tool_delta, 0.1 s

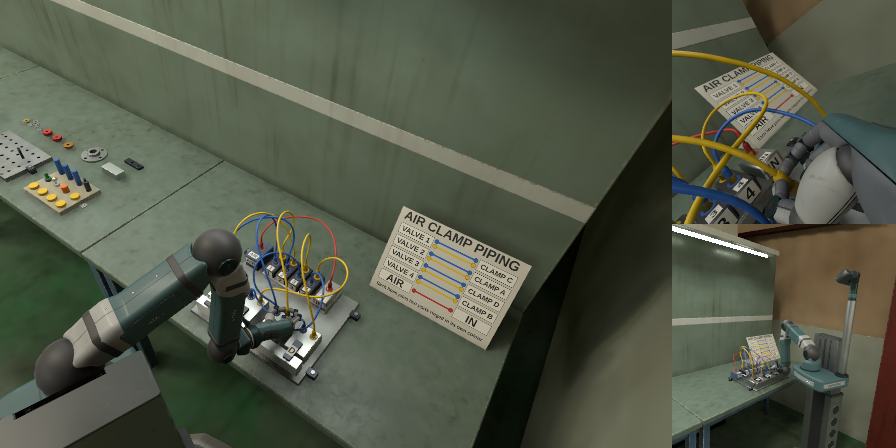R -45 1066 724, 23 32 92, 97 -1 -24, 0, tips 17 35 106, 19 56 109, 6 45 62. Base. Camera 1156, 6 70 72, 100 -9 0

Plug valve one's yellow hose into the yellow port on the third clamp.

R495499504501502507499t504522486i505479484m500500500
